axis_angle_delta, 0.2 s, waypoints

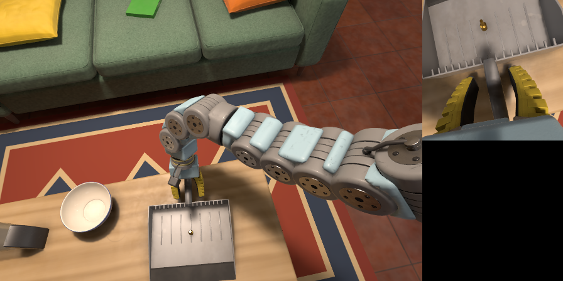R 596 -119 41, -11 45 -89, 97 23 -1, 55. Base. Camera 475 84 813, 9 -46 -89, -99 -14 -3

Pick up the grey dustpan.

position: 0.1 0.2 -1.9; rotation: -0.62 -0.75 -0.20 0.8; gripper: 5.4
base: 0.0 0.0 0.0
